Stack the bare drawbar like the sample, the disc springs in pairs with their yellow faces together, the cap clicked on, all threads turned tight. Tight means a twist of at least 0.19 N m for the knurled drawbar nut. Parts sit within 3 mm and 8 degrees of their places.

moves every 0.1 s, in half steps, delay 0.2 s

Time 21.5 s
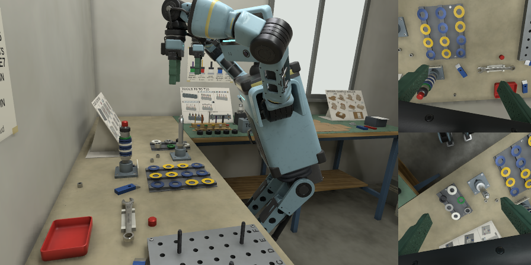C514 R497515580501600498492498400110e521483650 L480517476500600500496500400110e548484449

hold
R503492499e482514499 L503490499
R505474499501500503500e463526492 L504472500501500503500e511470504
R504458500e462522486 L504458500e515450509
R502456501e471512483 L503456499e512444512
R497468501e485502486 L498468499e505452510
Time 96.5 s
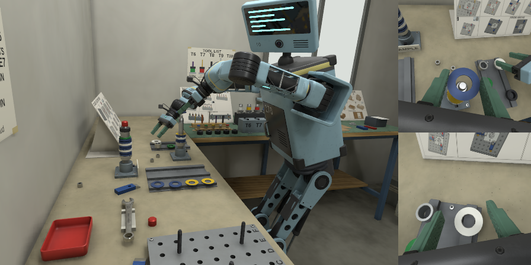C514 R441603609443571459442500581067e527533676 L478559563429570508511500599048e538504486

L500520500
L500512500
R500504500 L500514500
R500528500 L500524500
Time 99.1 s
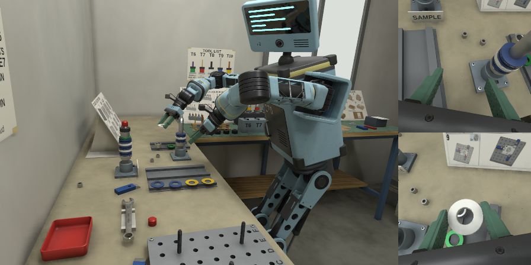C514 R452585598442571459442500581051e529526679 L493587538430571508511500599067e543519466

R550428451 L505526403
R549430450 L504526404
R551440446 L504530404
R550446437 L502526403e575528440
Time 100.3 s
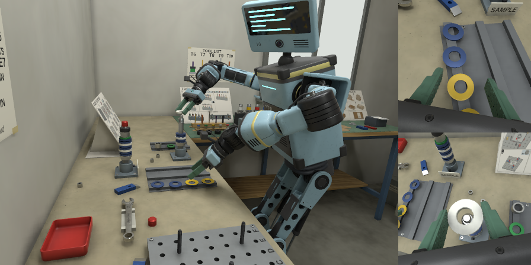C514 R477560563442570459442500582051e522510660 L495602485430571508511500599067e582529432

R500524500
R498546499 L500504500
R497544501 L499526502
R499530502 L496546502
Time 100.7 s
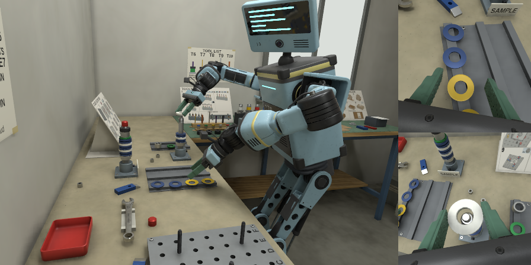C514 R477561563442570459442500582051e522511660 L495602485430571508511500599067e582529432

R500538500 L497546501
R500556500 L500532500
R500564500 L502516501
R500560500e495530492 L500504500500500500468
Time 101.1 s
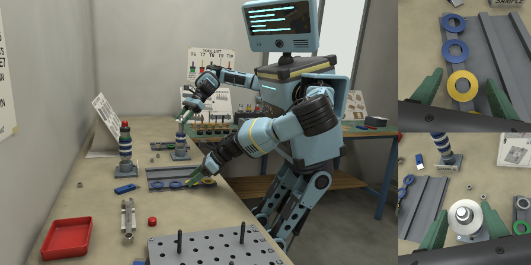C514 R477572563442571459442500581051e521517660 L494610485430571508511500599067e580533433

R500542500
R500522500500500500516
hold
hold
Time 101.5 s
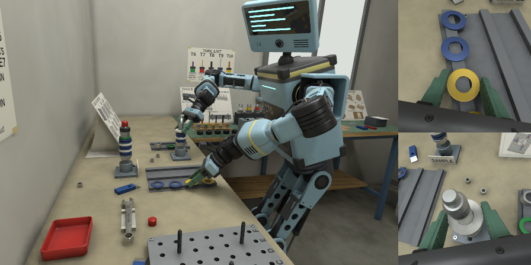C514 R477583563442570459442500581051e520523659 L494611485430571508511500599049e579534433

hold
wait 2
R516498512 L499478502
R533496527 L499454506
R542498546 L495432525
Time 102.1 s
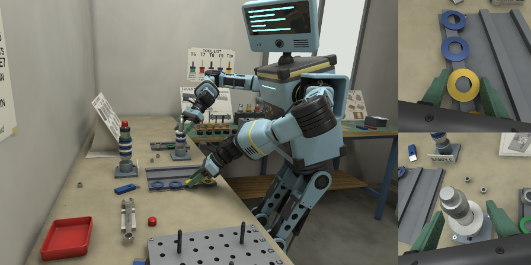C514 R477584563442571459442500581067e520524659 L494611485430571508511500599048e579534433

R540508561500500500494 L492424544
R507526567 L487426564
R469542563 L482434576
R445550556 L481440582e441466537
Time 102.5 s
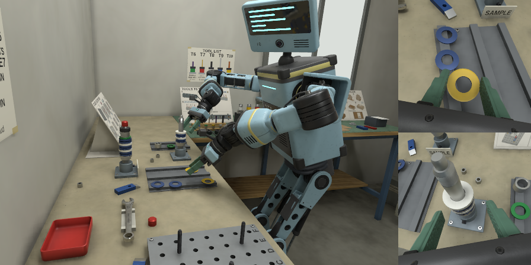C514 R484583570442570459442500581067e523524668 L493600488430571508511500599048e579528433

R436550548 L480442584e437462544
R434548547 L482442585
R439548547 L483442583
R446536540 L483438583
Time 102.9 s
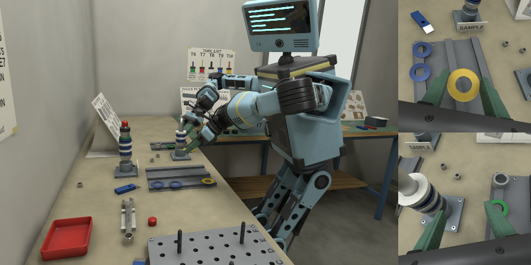C514 R475594585442570459442500581061e527529676 L489584507430571508511500599048e566520441

R459532529 L483442583
R479518515 L483442583
L483442583
R500498500 L484444586e460458574
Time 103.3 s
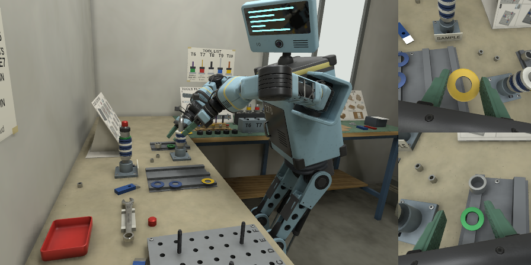C514 R465602593442571459442500581061e528532678 L486573524430571508511500599048e554513453

L482448587
L482462592
L481480594
L483496579501500503500
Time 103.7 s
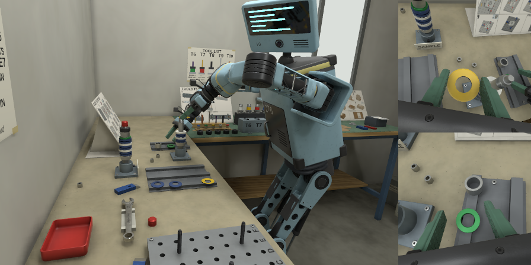C514 R463603594442571459442500581061e528532678 L483561542430571508511500599048e545504469

L488508558
L493508531
hold
L500500500
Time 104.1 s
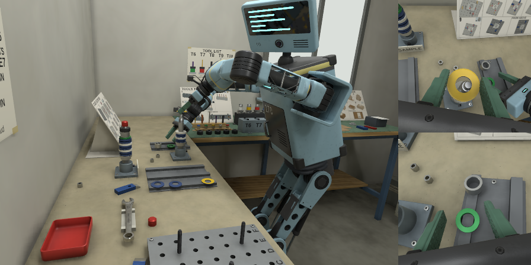C514 R463603594442571459442500581061e528532678 L479558562429570508511500599048e538504485

hold
L500504500
L500522500
L500538500
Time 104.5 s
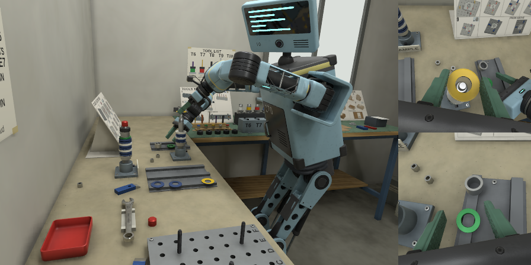C514 R463603594442571459442500581061e528532678 L478558563429570508511500599048e538504486

L500534500
L500520500
L500512500
L500514500
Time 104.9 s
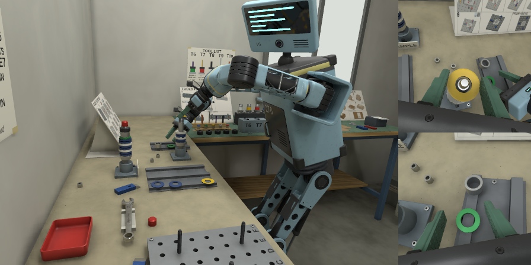C514 R463603594442571459442500581061e528532678 L478564563429570508511500599048e537508486

L500522500
L500528500
L500532500
L500536500e496514507
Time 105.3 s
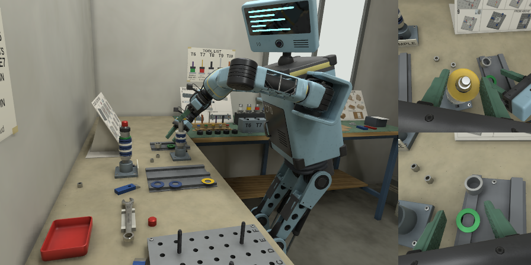C514 R463603594442571459442500581061e528532678 L478567563429570508511500599048e536510487

L500538500
L500534500
L503528499
L500518500500500500516
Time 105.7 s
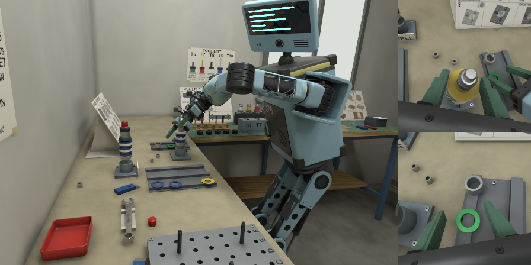C514 R463603594442571459442500581061e528532678 L478575563429570508511500599048e535513488

L500508500
R500500500
hold
hold
